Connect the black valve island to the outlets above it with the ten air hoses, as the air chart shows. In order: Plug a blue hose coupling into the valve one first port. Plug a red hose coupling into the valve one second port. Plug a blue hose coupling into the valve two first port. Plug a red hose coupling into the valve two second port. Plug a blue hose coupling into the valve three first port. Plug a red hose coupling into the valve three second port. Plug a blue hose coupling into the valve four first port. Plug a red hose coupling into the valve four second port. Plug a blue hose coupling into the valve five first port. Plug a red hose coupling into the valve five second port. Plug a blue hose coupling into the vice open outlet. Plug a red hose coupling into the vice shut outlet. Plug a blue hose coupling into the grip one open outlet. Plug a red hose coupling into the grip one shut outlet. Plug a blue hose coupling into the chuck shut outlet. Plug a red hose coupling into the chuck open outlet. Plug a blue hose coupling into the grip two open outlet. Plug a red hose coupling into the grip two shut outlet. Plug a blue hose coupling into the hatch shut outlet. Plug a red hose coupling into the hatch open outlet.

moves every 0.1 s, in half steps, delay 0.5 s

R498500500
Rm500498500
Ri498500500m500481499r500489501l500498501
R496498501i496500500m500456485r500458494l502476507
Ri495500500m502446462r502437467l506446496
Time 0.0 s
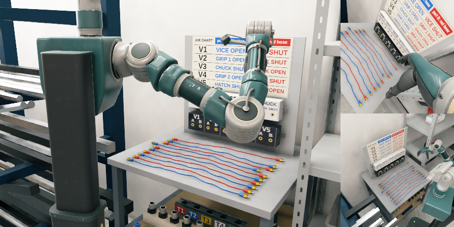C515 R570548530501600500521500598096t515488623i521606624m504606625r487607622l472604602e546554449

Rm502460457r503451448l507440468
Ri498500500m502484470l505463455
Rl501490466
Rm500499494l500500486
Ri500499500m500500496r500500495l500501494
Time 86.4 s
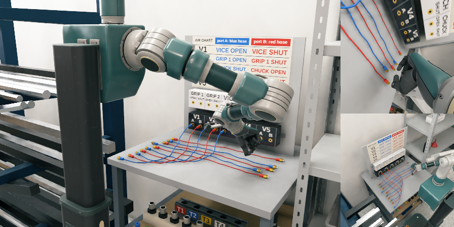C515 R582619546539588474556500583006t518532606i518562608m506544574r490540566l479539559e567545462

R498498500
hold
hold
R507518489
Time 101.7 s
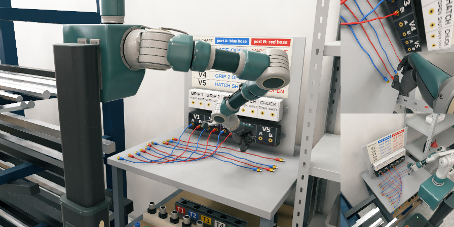C515 R580620558540588476553499585006t518532606i518562608m506543574r490540566l479539559e574528487

hold
hold
R508518494498504500500
R517536490498506500500
R517542490500504502500
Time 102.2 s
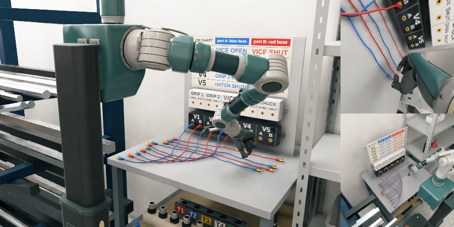C515 R581624557540588475555499584006t518532606i518562608m506543574r490540566l479539559e573530487

R513538491500504500500e495514511
R508532492e495512511
R505524497500500500500
R501518496
R499514498
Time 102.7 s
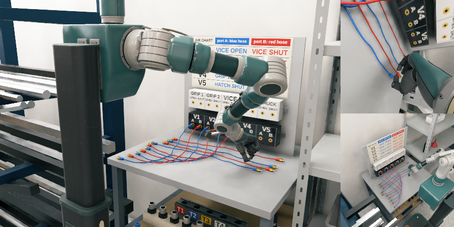C515 R584629555539588473557500582006t518532606i518562608m506543574r490540566l479539559e573532487

R498510500
R498508500
hold
hold
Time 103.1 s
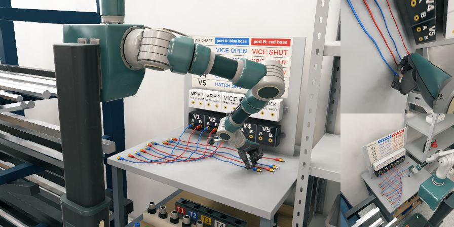C515 R586636554538588472558500581006t518532606i518562608m506543574r490540566l479539559e572535489

R494502500t500502500i500498501
R491502502t500504500i500496501
Ri500495500
Rt500503500i501495500
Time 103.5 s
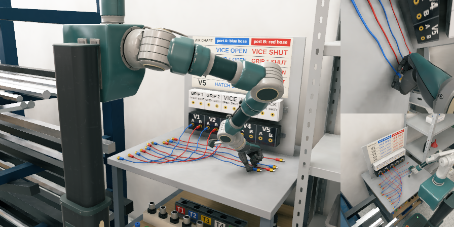C515 R586638554538588473558500581006t518532606i518562607m506543574r490540566l479539559e571537490

Rt500502500i501495500
Rt500502500i500496501
Rt500502500i500496501
Rt500503500i500496500
Rt500504500i501495500
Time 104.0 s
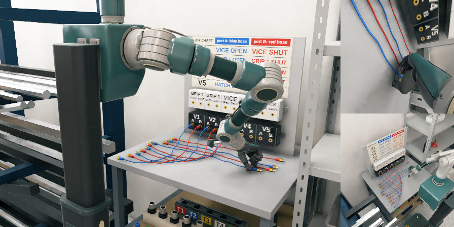C515 R586638555538588473558500581001t518535607i518559608m506543574r490540566l479539559e571537490

Rt500505499i501495499
Rt500505499
Rt500503498i500497498
Rt501508495i501493495m500500498r500501498l500500498
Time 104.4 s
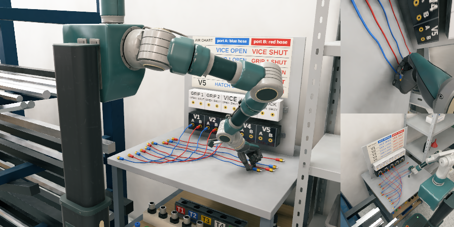C515 R586638555538588473558500581000t517537607i519554608m506543574r490540566l479539559e571537490

Rt501512493i502489493m501500497r500500497l501500497
Rt501512493m500500497r500500497
R497500497t502514492i503487492m500500497r500500497l501501498
R498488500500498500500t503520486i504481486m500500497r500500497l500500498
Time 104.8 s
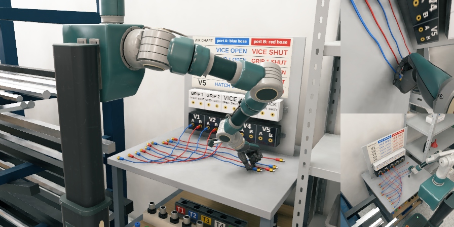C515 R586637555538588473558500581000t518539608i519553609m506543574r490540566l479539559e571537490

R500474502500494500500t504523483i505479483m500500497r500500497l500500498
R504462509500482498500t503521485i504481485m500500497r500500497l500500498
R508458517500472498500t502517489i503484489m500500497r500501497l500501498
R509460523500466500500t502513492i503488492m500500497l500501498
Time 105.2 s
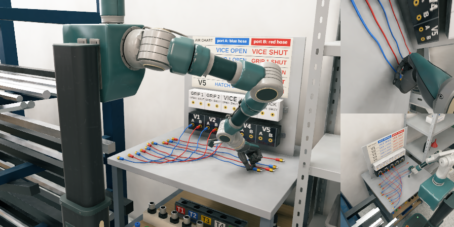C515 R586638555538588473558500581000t518539607i519552608m506543571r490540563l479539557e571537490

R508464527500464500500t501511493i502489493m500500497r500501498l500501498e509464490
R507468529500462500500m500501498l500501498e507470489
R507470531500462500500m500501498r499501499e504482483
R505474528500464498500t502513492i503488492m500501499e503492482
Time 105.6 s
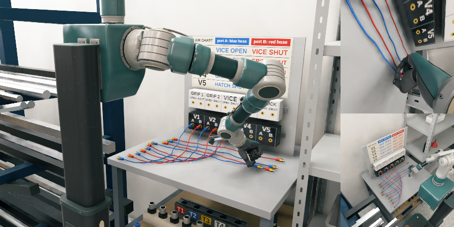C515 R586633556540588475553500585000t518540607i519552608m506543567r490540559l479540554e572534487

R501476529502464499500t502515490i503486490r499502499
R498478531502464500500t503518488i504484488
R496478532500464500500t503520487i504482487
R492480533500464498500t503519487i504483487
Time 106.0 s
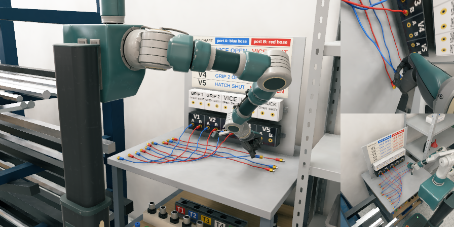C515 R589625562546588487528500596000t518539607i519552608m506544564r491541557l478541551e574527484

R488484532500464498500t502515490i503486490m500501499l500501500
R486486531500464500500t502517488i503484488m500501500
R481486532500464500500t502513492i503487492m500500499
R478490531500464500500t501512493i502489493
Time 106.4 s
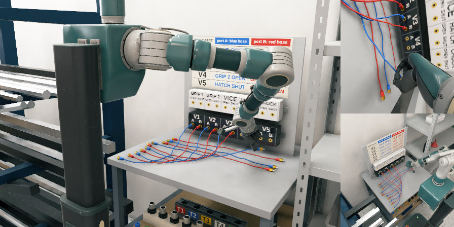C515 R590620569548588500501499600000t518540607i519552608m506545563r490543556l478542551e575524482

R476494531500464500500m500500501
R476496531500464500500m500500501
R474498530500464500500
R471502532500464500500
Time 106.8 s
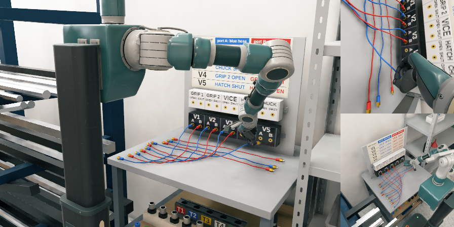C515 R588617577547587513474500596000t518540607i519552608m506545562r490543556l478542551e575520486

R469506531500464500500
R471512534500464498500
R476514539502466499500
R487514544502476500500e482532545
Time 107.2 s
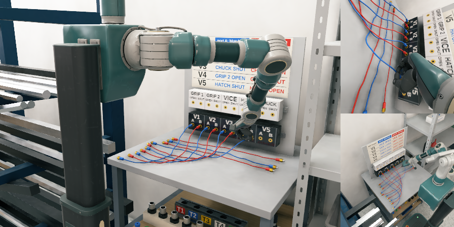C515 R583616584542587526448500586000t518540607i519552609m506545562r489543556l478542551e574516493

R497514545500488500500e480532545
R499510529e486522530
Re495512511
hold
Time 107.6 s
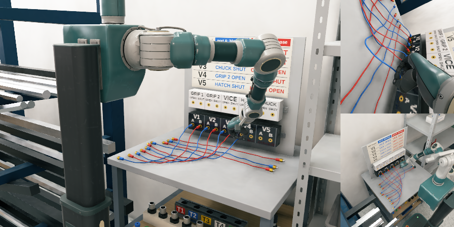C515 R577617592534587536427500568000t518540607i519552609m506545563r489543556l478542551e572517502

hold
hold
hold
hold
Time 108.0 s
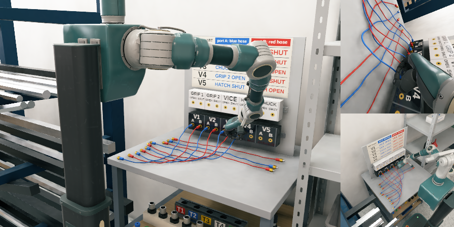C515 R576620601530587540419500559000t518540607i519552609m506545563r489543556l478542551e569522510

hold
hold
hold
hold
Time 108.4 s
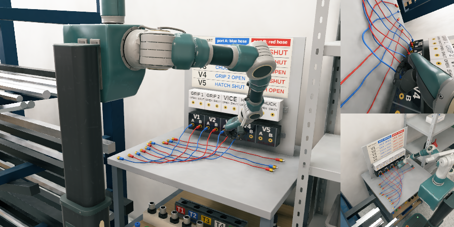C515 R576620601530586540420500559000t518540607i519552609m506545563r489543556l478542551e569523510

hold
hold
hold
hold
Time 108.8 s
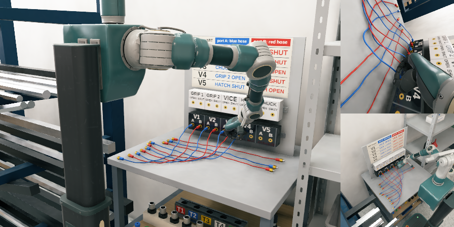C515 R576620601530586540420500559000t518540607i519552609m506545563r489543556l478542551e569523510

hold
hold
hold
hold
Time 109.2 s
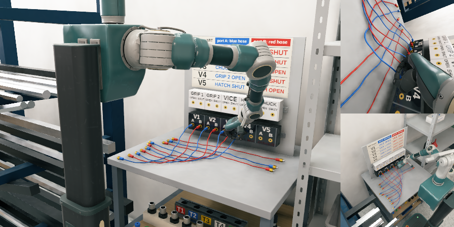C515 R576620601530586540420500559000t518540607i519552609m506545563r489543556l478542551e569523510

hold
hold
hold
hold
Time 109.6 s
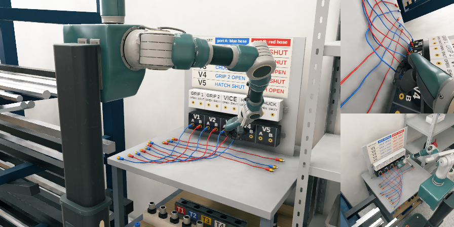C515 R576620601530586540420500559000t518540607i519552609m506545563r489543556l478542551e569523510

hold
hold
hold
hold
